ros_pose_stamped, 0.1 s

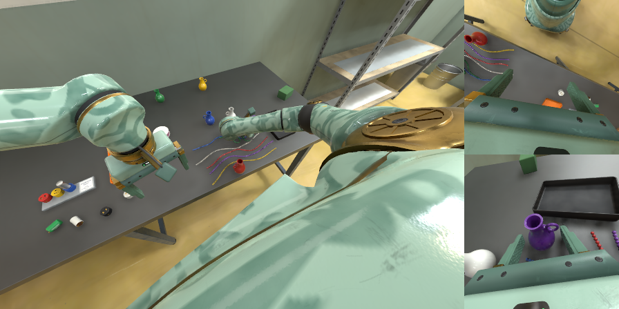R 475 -468 18, 16 -81 -56, -98 -18 -2, 72. L 348 -15 226, 0 0 -100, 0 100 0, 110. Camera 116 -45 576, 43 -35 -83, -63 -78 0
right_pose: {position: {x: 0.4749, y: -0.4678, z: 0.0177}, orientation: {x: 0.676, y: -0.567, z: 0.366, w: 0.295}}
right_gripper: {position: 0.0724}
left_pose: {position: {x: 0.3483, y: -0.0148, z: 0.2261}, orientation: {x: 0.000, y: -1.000, z: 0.000, w: 0.000}}
left_gripper: {position: 0.1100}

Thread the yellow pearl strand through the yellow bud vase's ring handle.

right_pose: {position: {x: 0.4711, y: -0.4484, z: 0.0308}, orientation: {x: 0.678, y: -0.567, z: 0.365, w: 0.292}}
left_pose: {position: {x: 0.3482, y: -0.0147, z: 0.2262}, orientation: {x: 0.000, y: -1.000, z: 0.000, w: 0.000}}
